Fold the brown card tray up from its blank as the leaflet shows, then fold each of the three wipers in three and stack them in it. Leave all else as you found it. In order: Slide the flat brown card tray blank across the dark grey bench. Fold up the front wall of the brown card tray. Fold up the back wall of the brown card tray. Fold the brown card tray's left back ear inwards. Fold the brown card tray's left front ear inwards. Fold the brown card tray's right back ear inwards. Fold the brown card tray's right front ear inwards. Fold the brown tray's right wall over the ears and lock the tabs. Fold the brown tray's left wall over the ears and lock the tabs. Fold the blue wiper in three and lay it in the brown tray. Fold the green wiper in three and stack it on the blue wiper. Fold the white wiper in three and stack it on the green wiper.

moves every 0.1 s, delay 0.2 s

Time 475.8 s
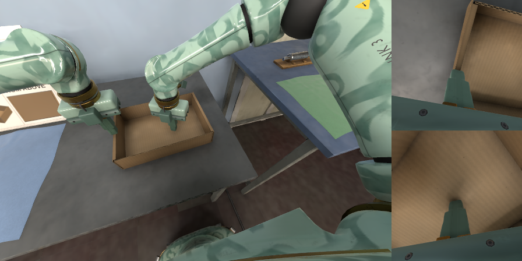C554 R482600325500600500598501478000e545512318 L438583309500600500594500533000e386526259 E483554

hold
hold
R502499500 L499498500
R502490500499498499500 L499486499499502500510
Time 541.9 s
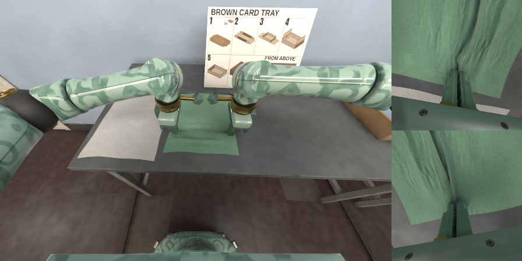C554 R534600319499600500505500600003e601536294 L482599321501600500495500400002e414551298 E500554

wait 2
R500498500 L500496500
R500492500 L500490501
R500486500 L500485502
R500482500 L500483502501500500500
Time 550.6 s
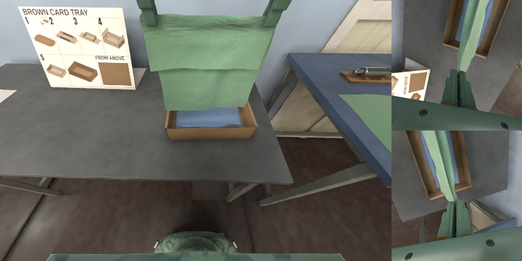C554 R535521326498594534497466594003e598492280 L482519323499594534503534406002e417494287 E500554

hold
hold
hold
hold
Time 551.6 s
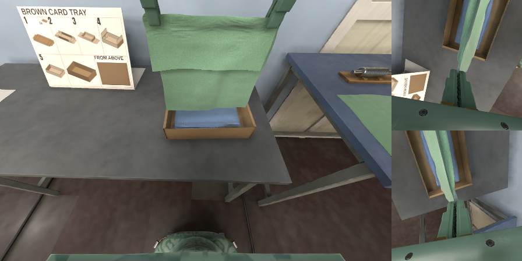C554 R537521325498594534498466594003e600493279 L484519323499594534503534406002e419493287 E500554

R507500497 L506499498
R504500498 L504499499
hold
L499499499
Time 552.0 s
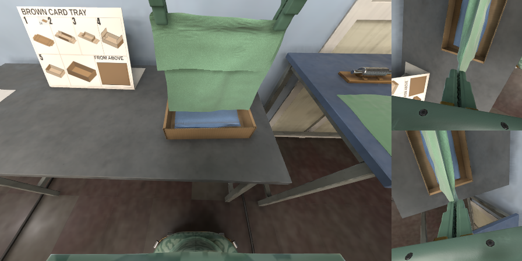C554 R540522324498594534498466594003e602494278 L487518323499594533502533406002e422493288 E500554

L499500499
R500503499 L500504499
R500508499 L500508499
R500512499 L500511499
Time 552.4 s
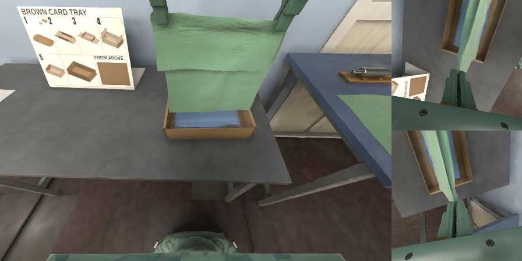C554 R540522324498594534498466594003e603494278 L487519323500594534502534406002e421493288 E500554

R500513499 L500513499
R500514499 L500515498
R500515499 L499515498
R500517498 L499516499
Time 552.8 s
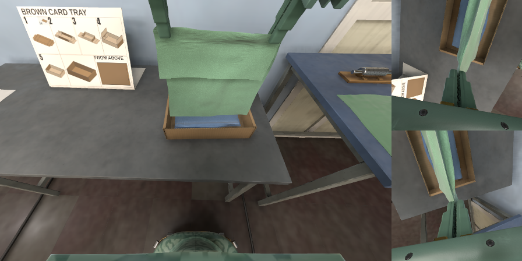C554 R540528324498594534498466594003e604497279 L487525322499594534502534406002e420496290 E500554

R500517498 L500518499
R500518499 L500519499
R500519500499500500500 L500519500
R500519503 L500520502498501500500e499516508
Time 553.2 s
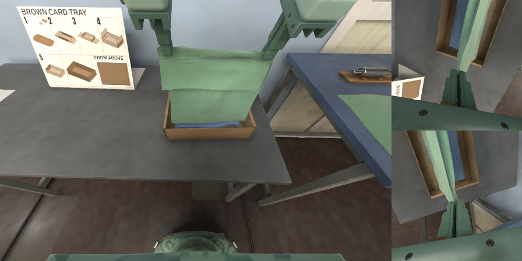C554 R540537324498594534498466594003e606501280 L487533322499594534502534406002e418501292 E500554

R500519505498500500500e501506503 L500519505e499518508
R500518508497500500500e499512508 L499518509498500500500e500517508
R499516512498500500500 L499517511498500500500
R499516514498500500500 L500516514498500500500
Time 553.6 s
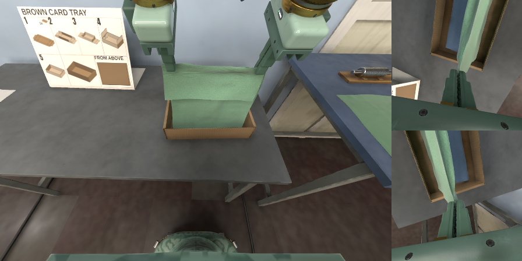C554 R540545326499595530498470595003e606506283 L487542325500595531501531405002e418508295 E500554

R500515515498500500500 L500515515498500500500
R500514515 L500515515498500500500
R499514516499500500500 L500515515498500500500
R499514516498500500500 L500514515
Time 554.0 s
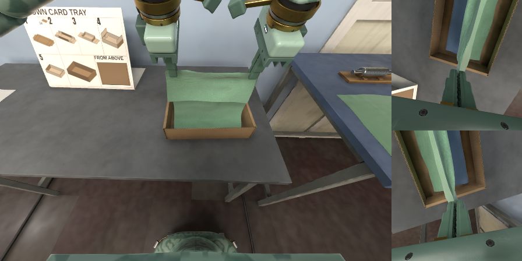C554 R539552333499596527498473596003e604511287 L487549332500596527501527404002e420515298 E500554

R499515515498500500500 L500514515499500500500
R500515514499500500500 L500515514498500500500
R500514514499500500500 L500515513498500500500
R499513514498500500500 L499514513499500500500
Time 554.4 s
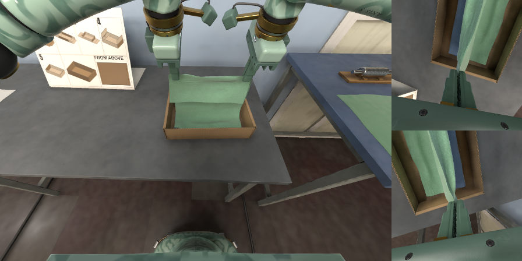C554 R539559340499597524498476597003e601516291 L487556339500597524501524403002e422521300 E500554

R499513513498500500500 L499514513499500500500
R499513512499500500500 L500514512498500500500
R500513511499500500500 L500513511
R500512510499500500500 L500512511499500500500
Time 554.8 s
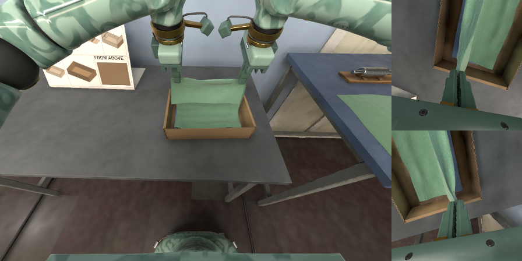C554 R539566346499598521498479598003e598521294 L486563345500598521501521402002e424527301 E500554

R499511510499500500500 L500511510
R499510510499500500500 L500510509499500500500
R500509509499500500500 L500509508499500500500
R500508507499500500500 L500508507499499500500
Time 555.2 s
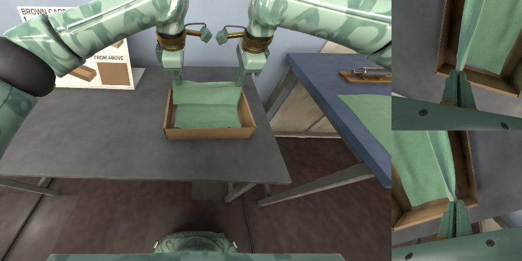C554 R539571351499598519498481598003e595524296 L486568350499598519501519402002e427531302 E500554

R500506506 L500507506
R500503503500500500500 L500504503500500500500
hold
hold
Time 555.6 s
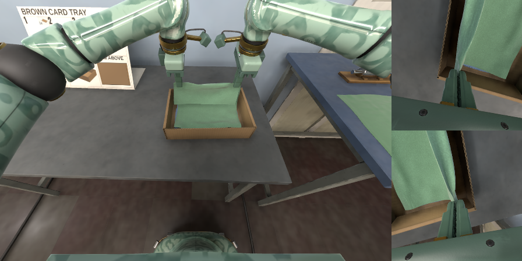C554 R539574354499599517498483598003e593526297 L486572352499598517502517402002e428533303 E500554

hold
hold
hold
hold
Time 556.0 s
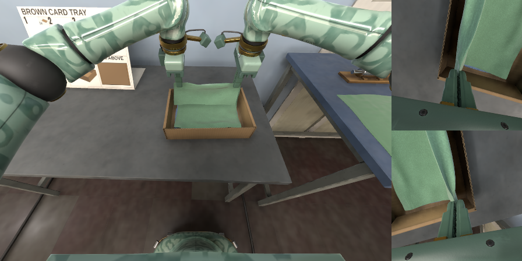C554 R539574354499598517498483598003e593526297 L486572352499598517502517402002e428533303 E500554

hold
hold
hold
hold
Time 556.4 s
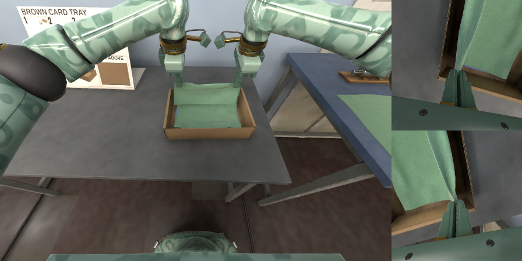C554 R539574354499598517498483598003e593526297 L486572352499598517502517402002e428533303 E500554

hold
R500502498 L500502498
R500505495 L500506495
R500507492 L500507493
R500506491 L500507491
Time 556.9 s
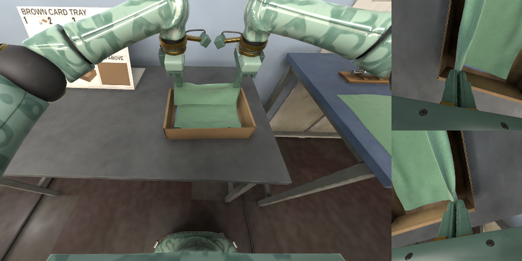C554 R539575353499598517498483598003e594527297 L486573352499598517502517402002e428534303 E500554

R500506490501500500500 L500507489
R500508489 L500508488501500499500e493509499
R500509487 L500509488
R500509487 L500509487
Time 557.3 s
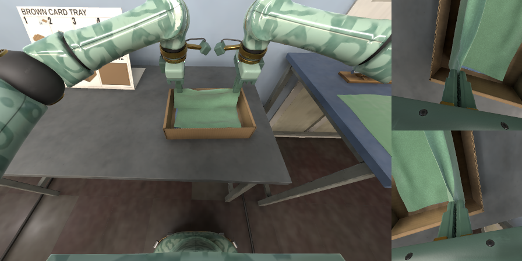C554 R539578349499598518498482598003e597529296 L486576348500598518502518402002e425537302 E500554

R500509487501500500500 L500509487501500500500
R501509487 L500511486
R500510486 L500511486
R500510486501500500500 L500511487
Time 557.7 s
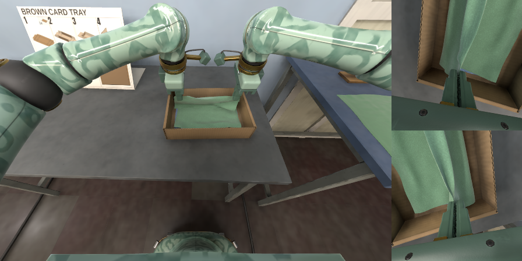C554 R539583344499598519498481598003e600531294 L487581342500598520502520402002e421540301 E500554

R501510487 L500511487501500501500
R500511487 L500511487
R500511488 L500511488500500500500
R500510489 L500511488
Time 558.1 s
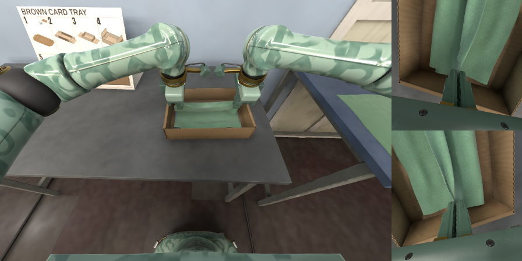C554 R539588338499598521498479598003e603533293 L487586337499598521502521402002e419542301 E500554

R500509489 L500510488
R500509489 L500510489
R500509490 L501510490
R500508492 L501509492
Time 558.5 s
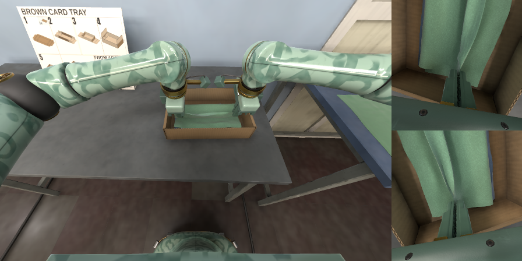C554 R539592333499598520498480598003e605535292 L487591332500598521502521402002e418545300 E500554

R501507494 L500507493
R500507494 L499506494
hold
R500500499 L500501499
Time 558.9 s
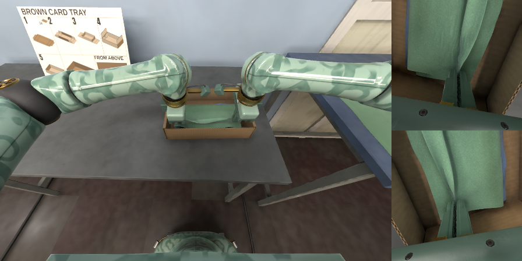C554 R539596330499598520498480598003e606537291 L487595328500598520502520402002e417547299 E500554

R500499499
hold
hold
R500499498498500500510 L500500498497500500510
R500499497495500500521 L500499496494500500522
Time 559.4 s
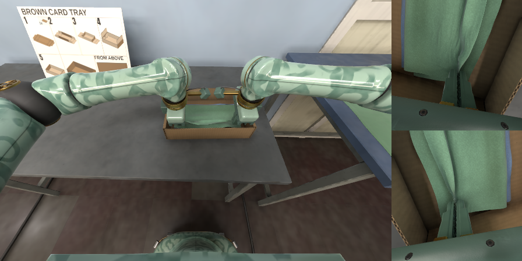C554 R539597330499598520498480598003e606537291 L487595328500598521502521402002e417547299 E500554

R500499496493500500500 L500499495493500499500
R500498494493499500504 L500497494493500499504
R500495493494500500500 L500495494494500500500
R500492494495500500500 L500492494495500500500
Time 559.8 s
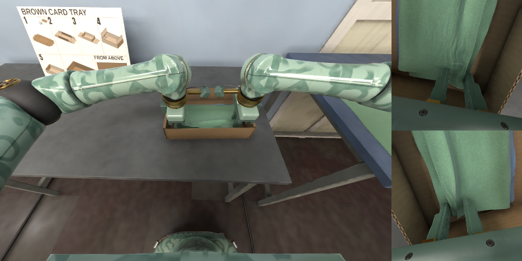C554 R539597328499599512498488599028e605536292 L487595326500599512502512401028e417546300 E500554

R501489495495500500500 L500488495496500500500
R500485496496500500500 L500484497496500500500
R500479499496500500500 L500480499495500500500
R500475501496500500504 L500476501496500500504
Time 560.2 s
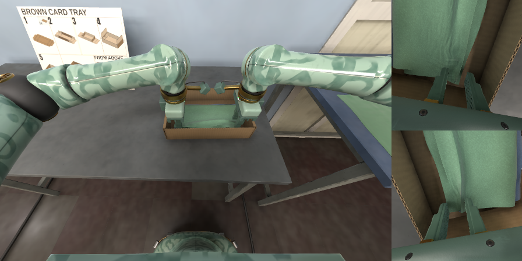C554 R539593326499600505498495600028e604533292 L487591324500600505502505400028e418542300 E500554

R500476500497500499500 L500475500498500500500e503485501
R500479498 L500478498
R500487498 L500487498
hold
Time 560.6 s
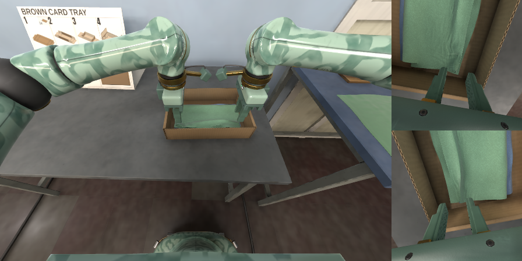C554 R539583326499600500498500600032e603526292 L487581325501600500502500400032e419535301 E500554

hold
hold
R500499499
hold
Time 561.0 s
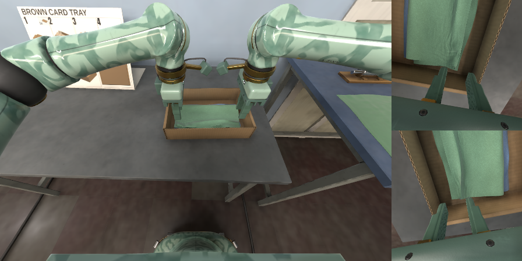C554 R539581326500600500498500600032e603526292 L487579324500600500502500400032e419534301 E500554

R500499499500500500508 L499499499500500500507
R496498495 L495498497500501500500
R492496491500502500517 L491496494500502500512
R489494488500503500500 L488494492500502500500
R488494486500502500508 L486494492500502500508
R488495487500502500500 L487495492500503500500
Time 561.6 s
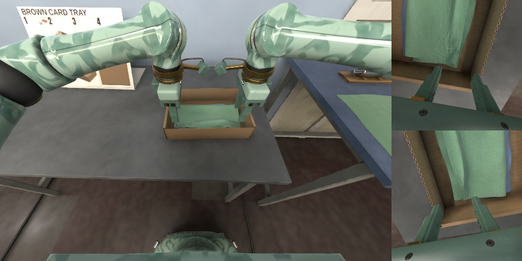C554 R537580324500600500500500600050e602524292 L484578323500600500500500400050e415533300 E500554

R490495489500502500500 L489495493
L494497496
R499499498
R500500499
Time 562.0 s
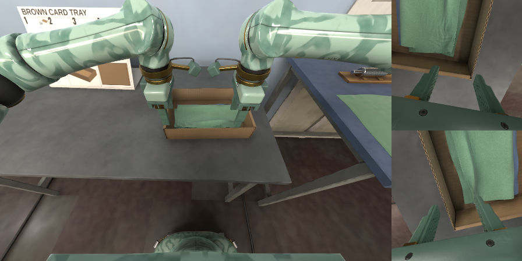C554 R532578319500600500503500600058e600521293 L479576320501600500497500400058e411532298 E500554

hold
L500499499500501500500
hold
B500501500
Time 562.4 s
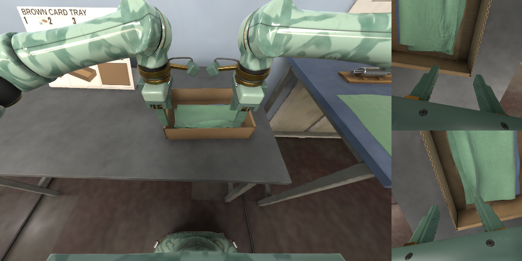C554 R532578318500600500503500600058e600521293 L479576320500600500496500400058e411532298 E500554

B500504500
B500509500
B500514500
B500518500
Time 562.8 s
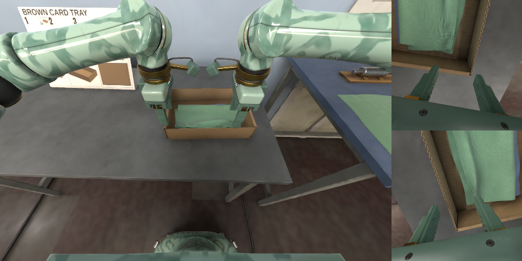C554 R532578319499600500503500600058e599521293 L479576320500600500496500400058e410532298 E500554

B500523499
B500528499
B500532500
B500536500
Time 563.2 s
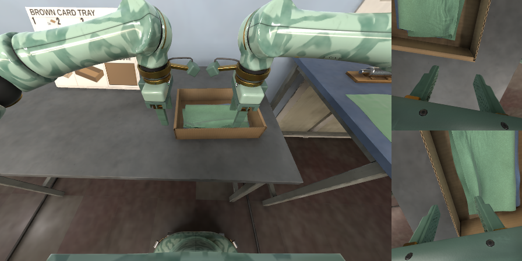C554 R532578318499600500503500600058e599521293 L479576320500600500496500400058e410532298 E500554

B500540499
B501544499
B501548499
B500552499
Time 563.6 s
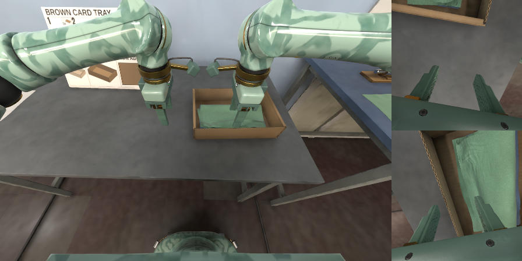C554 R532578319499600500503500600058e599521293 L479576320500600500496500400058e410532298 E500554

L499499499 B500555499
B500558499
B500561499
B500563500
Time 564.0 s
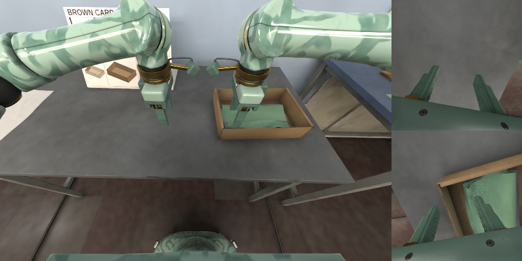C554 R532578319499600500503500600058e599521293 L479576320500600500496500400058e410532298 E500554

B500565499
B500567499
B501570499
B501570499
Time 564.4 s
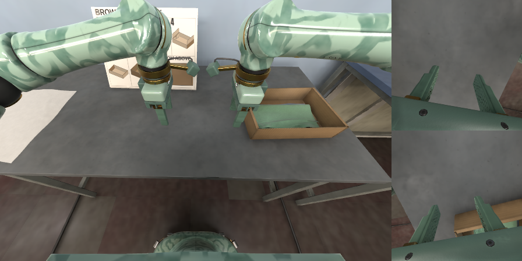C554 R532578318499600500503500600058e599521293 L479576320500600500496500400058e410532298 E500554

B500572499
B500572499
B500574498
B500573499
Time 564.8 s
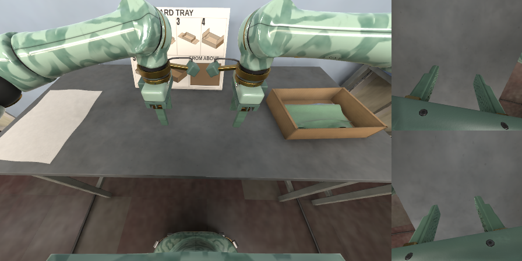C554 R532578319499600500503500600058e599521293 L479576320500600500496500400058e410532298 E500554

B501572499
B501573499
B500572499
B500571499
